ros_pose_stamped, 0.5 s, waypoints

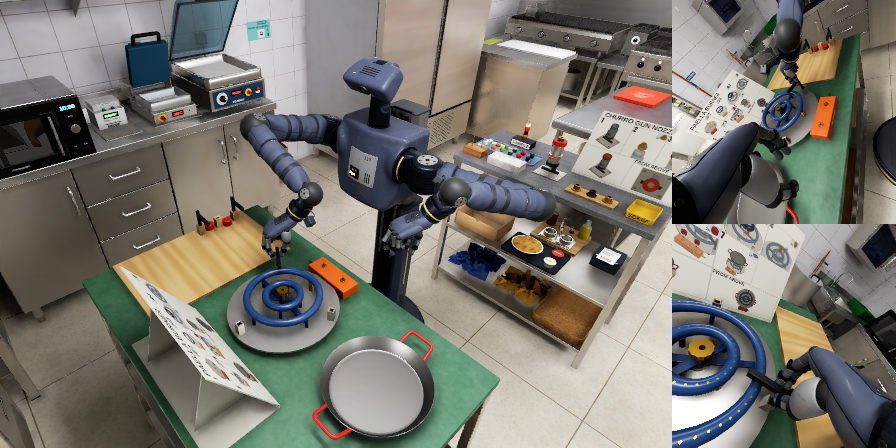R 508 26 976, 3 0 -100, 86 -52 3, 5, tips 15 37 124, 23 57 125, 7 57 125, -10 43 56, -22 42 51. L 334 358 1099, 0 0 -100, -71 71 0, 36, tips 14 -21 124, 24 -72 125, 7 -72 125, -10 -40 65, -21 -39 59. Base. Camera 1073 871 1819, -56 -58 -59, -73 68 2
right_pose: {position: {x: 0.5078, y: 0.0255, z: 0.9762}, orientation: {x: 0.870, y: 0.492, z: 0.015, w: 0.007}}
right_gripper: {position: 0.0052}
right_thumb: {thumb_x: 0.0146, thumb_y: 0.0368, thumb_z: 0.1244}
right_index: {index_x: 0.0234, index_y: 0.0569, index_z: 0.1254}
right_middle: {middle_x: 0.0068, middle_y: 0.0570, middle_z: 0.1251}
right_ring: {ring_x: -0.0100, ring_y: 0.0431, ring_z: 0.0555}
right_little: {little_x: -0.0217, little_y: 0.0418, little_z: 0.0506}
left_pose: {position: {x: 0.3342, y: 0.3576, z: 1.0992}, orientation: {x: -0.382, y: 0.924, z: 0.000, w: 0.000}}
left_gripper: {position: 0.0359}
left_thumb: {thumb_x: 0.0145, thumb_y: -0.0212, thumb_z: 0.1244}
left_index: {index_x: 0.0240, index_y: -0.0719, index_z: 0.1253}
left_middle: {middle_x: 0.0065, middle_y: -0.0721, middle_z: 0.1251}
left_ring: {ring_x: -0.0095, ring_y: -0.0403, ring_z: 0.0655}
left_little: {little_x: -0.0213, little_y: -0.0393, little_z: 0.0593}
base: {forward: 0.0000, left: 0.0000, turn_left: 0.000}

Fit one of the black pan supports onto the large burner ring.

right_pose: {position: {x: 0.5083, y: 0.0252, z: 0.9699}, orientation: {x: 0.870, y: 0.492, z: 0.015, w: 0.007}}
right_gripper: {position: 0.0038}
right_thumb: {thumb_x: 0.0147, thumb_y: 0.0357, thumb_z: 0.1244}
right_index: {index_x: 0.0234, index_y: 0.0579, index_z: 0.1254}
right_middle: {middle_x: 0.0067, middle_y: 0.0579, middle_z: 0.1250}
right_ring: {ring_x: -0.0101, ring_y: 0.0434, ring_z: 0.0554}
right_little: {little_x: -0.0213, little_y: 0.0418, little_z: 0.0506}
left_pose: {position: {x: 0.3340, y: 0.3576, z: 1.0993}, orientation: {x: -0.382, y: 0.924, z: 0.000, w: 0.000}}
left_thumb: {thumb_x: 0.0144, thumb_y: -0.0213, thumb_z: 0.1244}
left_index: {index_x: 0.0241, index_y: -0.0718, index_z: 0.1253}
left_middle: {middle_x: 0.0066, middle_y: -0.0719, middle_z: 0.1252}
left_ring: {ring_x: -0.0096, ring_y: -0.0404, ring_z: 0.0652}
left_little: {little_x: -0.0213, little_y: -0.0395, little_z: 0.0593}
